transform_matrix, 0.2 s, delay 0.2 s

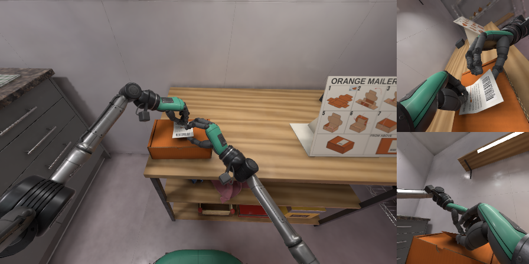R 502 31 900, 44 84 -31, 53 4 85, 23, tips 12 26 124, 21 64 125, 4 64 125, -12 65 122, -27 67 109. L 581 62 873, 9 -24 -97, -34 91 -25, 0, tips 16 -46 122, 21 -54 126, 4 -49 125, -13 -51 121, -27 -53 109. Base. Head 0 39. Camera 143 0 1285, 68 0 -73, 0 -100 0
right matrix: -0.730 0.527 0.435 0.502 0.535 0.043 0.844 0.031 0.426 0.849 -0.313 0.900; gripper: 0.023; thumb: 0.012 0.026 0.124; index: 0.021 0.064 0.125; middle: 0.004 0.064 0.125; ring: -0.012 0.065 0.122; little: -0.027 0.067 0.109
left matrix: -0.936 -0.339 0.094 0.581 -0.352 0.906 -0.236 0.062 -0.005 -0.254 -0.967 0.873; gripper: 0.000; thumb: 0.016 -0.046 0.122; index: 0.021 -0.054 0.126; middle: 0.004 -0.049 0.125; ring: -0.013 -0.051 0.121; little: -0.027 -0.053 0.109
base: 0.000 0.000 0.000
head: -0.002 0.682

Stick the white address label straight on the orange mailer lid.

right matrix: -0.730 0.528 0.434 0.484 0.534 0.043 0.845 0.005 0.428 0.848 -0.313 0.904; gripper: 0.021; thumb: 0.015 0.029 0.124; index: 0.021 0.065 0.125; little: -0.028 0.066 0.109
left matrix: -0.936 -0.341 0.090 0.581 -0.353 0.907 -0.231 0.063 -0.003 -0.248 -0.969 0.867; thumb: 0.016 -0.053 0.120; index: 0.021 -0.047 0.123; middle: 0.004 -0.048 0.124
head: 0.000 0.681
